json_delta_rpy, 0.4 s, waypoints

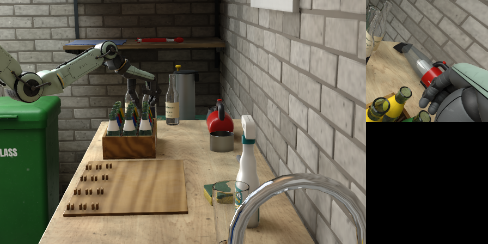R 724 -405 1064, 11 -11 -99, 67 -73 15, 32, tips 19 30 149, 31 80 149, 8 81 150, -14 50 71. Base. Camera -1303 -1178 1466, 93 29 -22, 29 -96 -1

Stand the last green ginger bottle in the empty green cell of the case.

{"arm": {"position": {"x": -7.1, "y": 22.1, "z": 75.8}, "rotation": {"roll": -1.2, "pitch": -0.8, "yaw": 0.0}, "grip": 0.55, "thumb": {"thumb_x": 0.7, "thumb_y": -15.7, "thumb_z": 0.2}, "index": {"index_x": -0.8, "index_y": 17.3, "index_z": 0.3}, "middle": {"middle_x": 0.0, "middle_y": 16.5, "middle_z": 0.3}, "ring": {"ring_x": 0.0, "ring_y": -1.7, "ring_z": 8.1}}}
